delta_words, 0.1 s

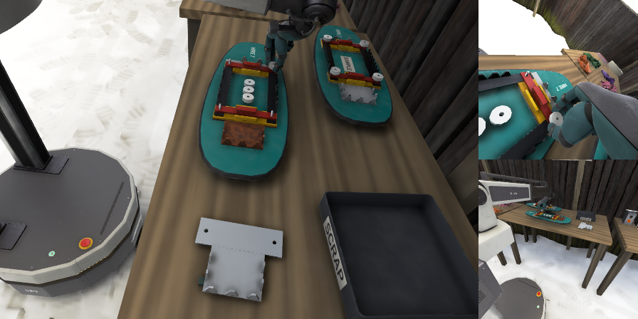R 136 418 743, 1 100 0, -33 1 94, 19, tips 15 31 122, 23 64 122, 6 66 123, -8 28 64, -17 31 56. Base. Camera 1338, 8 73 68, 99 -10 0

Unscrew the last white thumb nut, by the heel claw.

R right 1 up 1 away 1 ccw 17 tipleft 1 close 15t499511496i499497499m500493497r500500498l500500501 B500500500
